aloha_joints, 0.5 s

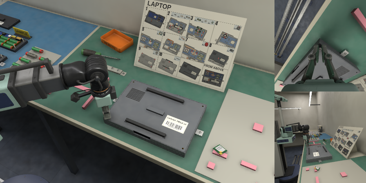R joints 52 94 47 47 0 -94 -2, 394 -432 49, 0 0 -100, 76 65 0, 7. Torso joints 577. Base. Camera -59 -847 820, 58 35 -74, 46 -88 -6
[0.899, 1.633, 0.047, 0.047, 0.003, -1.635, -0.032, 0.08, 0.577, 0.000, 0.000, 0.000]

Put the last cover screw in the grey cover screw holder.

[0.898, 1.634, 0.047, 0.047, -0.001, -1.638, -1.418, 0.00, 0.577, 0.000, 0.000, 0.000]
